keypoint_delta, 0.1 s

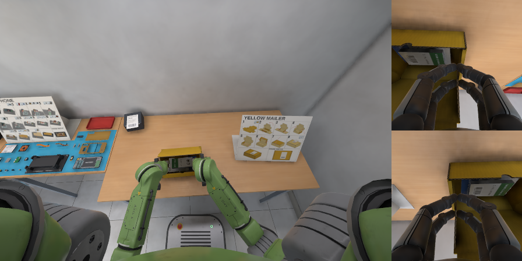R 26 745 313, -5 87 50, -100 0 -10, 0, tips 19 -4 146, 18 9 146, -18 6 146, -18 -10 146. L -180 744 296, -4 87 50, -100 0 -10, 0, tips 19 6 146, 18 -7 146, -18 -5 146, -18 10 146. Base. Head 0 55. Camera 869, 0 82 57, 100 0 0

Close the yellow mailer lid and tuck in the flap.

R503525486499492513499492513t500503499i500497498m500498499r500504499 L500526486495490513503491514t500497499i500504498m500502498r500496498 B500500500
